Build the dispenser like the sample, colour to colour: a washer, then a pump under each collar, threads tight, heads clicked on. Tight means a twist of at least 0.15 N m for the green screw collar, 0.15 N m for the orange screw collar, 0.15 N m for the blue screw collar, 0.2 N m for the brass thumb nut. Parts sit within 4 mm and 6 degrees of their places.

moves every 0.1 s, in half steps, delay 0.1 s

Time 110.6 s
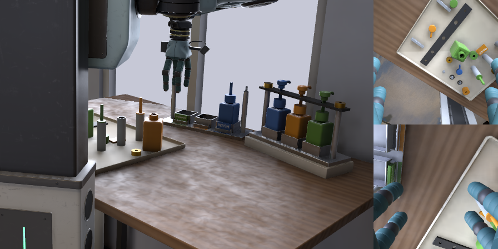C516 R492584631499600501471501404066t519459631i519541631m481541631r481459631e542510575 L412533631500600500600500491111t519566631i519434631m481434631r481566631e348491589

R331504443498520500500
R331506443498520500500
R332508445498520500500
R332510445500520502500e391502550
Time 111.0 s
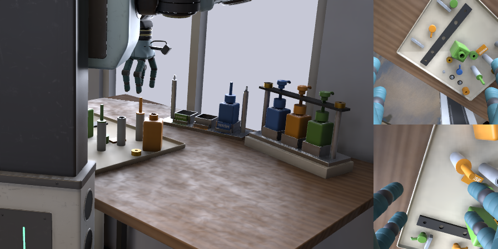C516 R466585622500600501460501408066t519459631i519541631m481541631r481459631e529510583 L412533631500600500600500491111t519566631i519434631m481434631r481566631e348490589

R334512446500520502500
R340516447500520500500
R365520455500518500500
R396524463500514500500
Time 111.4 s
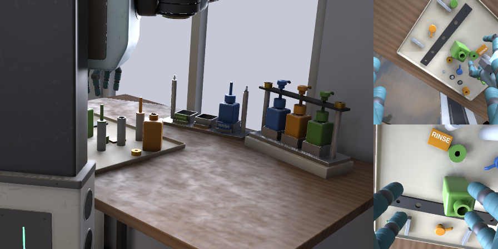C516 R440587615501600500451501413066t519459631i519541631m481541631r481459631e510511590 L411533631500600500600500491111t519566631i519434631m481434631r481566631e349491589

R437520476
R470512487
hold
hold
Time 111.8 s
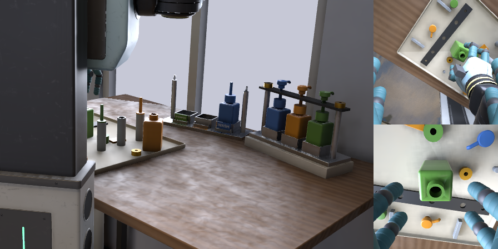C516 R432589612501600500448501415066t519459631i519541631m481541631r481459631e502513591 L411533631500600500600500491111t519566631i519434631m481434631r481566631e349491589

hold
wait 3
R504502499
hold
hold
